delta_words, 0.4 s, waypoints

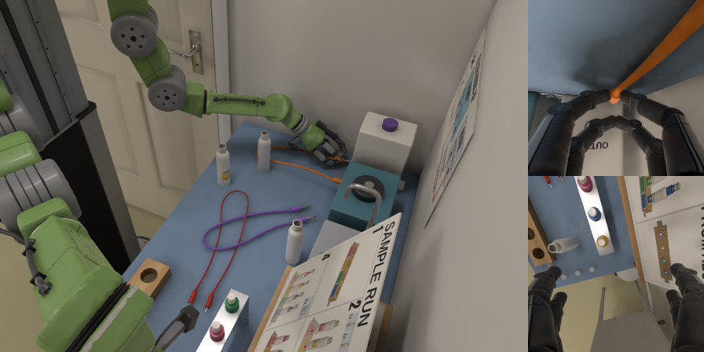R -116 590 158, 6 100 1, 80 -4 -60, 126, tips 18 -74 147, 18 74 147, -18 74 147, -18 -74 147. L 261 840 925, 79 60 -10, 13 0 99, 7, tips 18 11 145, 18 -13 146, -18 -5 145, -18 4 144. Base. Camera 867, 2 71 70, 100 -3 0

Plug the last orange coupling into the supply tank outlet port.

R right 0i500500500m500500500r500500500 L left 5 up 6 near 2 cw 2 close 7t500469480i500544468m500540468r500461469 B500500500
